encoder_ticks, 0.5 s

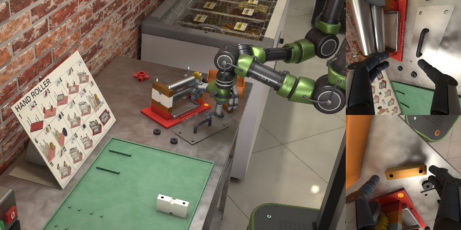R joints -27 -2 94 -40 -88 -94, 446 -113 878, 1 1 -100, -52 86 0, 106, tips 0 -62 145, 12 61 147, -12 62 146. L joints -11 3 103 -1 -108 -29, 531 96 963, 47 -38 -80, -62 50 -60, 62, tips 0 40 145, 12 -39 147, -12 -39 146. Torso joints 762. Base. Camera 531 1581 1859, 6 -84 -54, -99 -11 7
1739,2020,3123,1593,1042,982,106,0,-62,145,12,61,147,-12,62,146,1923,2078,3216,2031,824,1722,62,0,40,145,12,-39,147,-12,-39,146,762,0,0,2048

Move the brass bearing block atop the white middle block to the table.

1737,2098,3266,1587,899,798,106,0,-63,145,12,61,147,-12,61,146,1924,2078,3215,2031,824,1722,62,0,40,145,12,-39,147,-12,-38,146,762,0,0,2048
